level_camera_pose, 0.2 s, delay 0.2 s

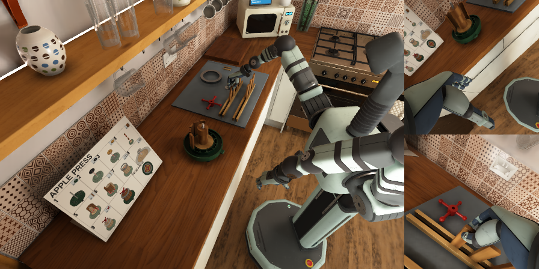R 165 827 1097, -16 94 -29, -91 -3 42, 0, tips 13 29 104, 13 47 105, 6 37 59, -8 34 52. L 269 781 428, 40 92 -2, 84 -37 -40, 81, tips 13 10 103, 18 -89 104, 3 -89 105, -11 -90 102. Base. Camera 941, -1 75 66, 100 1 0
R541707524484594471409497542000t500500500i500500500m500500500r500500500 L567695357540592498584463460081t500500500i500500500m500500500r500500500 B500500500

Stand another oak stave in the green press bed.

R538696520489594468404497526000t501508497i501492497m500500496r500500497
